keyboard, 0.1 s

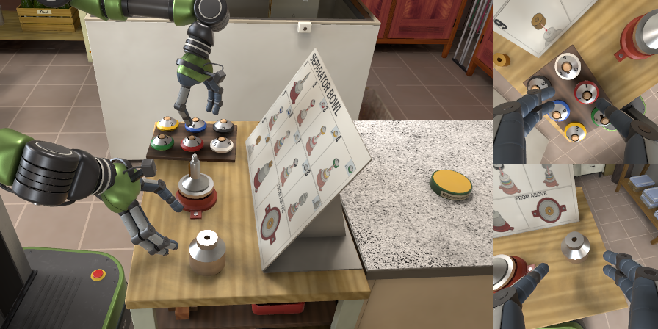R -111 557 534, 68 73 -3, -5 0 -100, 80, tips 0 -49 145, 12 48 147, -12 48 147. L -89 545 891, 9 100 -3, -66 4 -75, 60, tips 0 38 145, 12 -38 147, -12 -38 147. Base. Camera 651, 3 61 79, 100 -4 0

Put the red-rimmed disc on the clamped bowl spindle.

L> a3 f9 s2 q1 z4
